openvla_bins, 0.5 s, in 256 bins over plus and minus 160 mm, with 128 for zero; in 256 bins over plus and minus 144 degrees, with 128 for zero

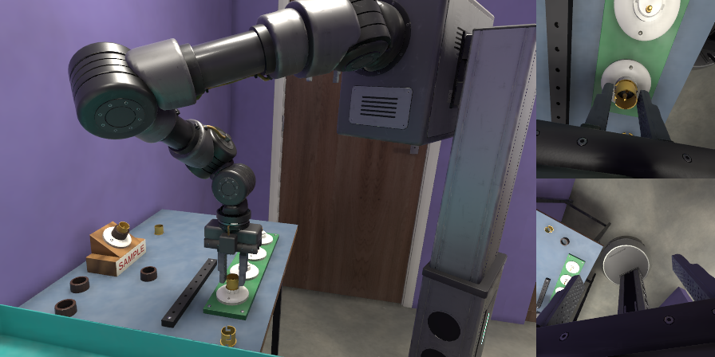R 189 -345 1182, -4 96 26, 84 -10 53, 110. L -76 211 729, -4 96 26, 98 9 -18, 31. Camera 453, 4 -96 -26

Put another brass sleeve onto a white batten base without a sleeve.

128 128 128 128 128 128 255 129 115 123 128 129 128 89
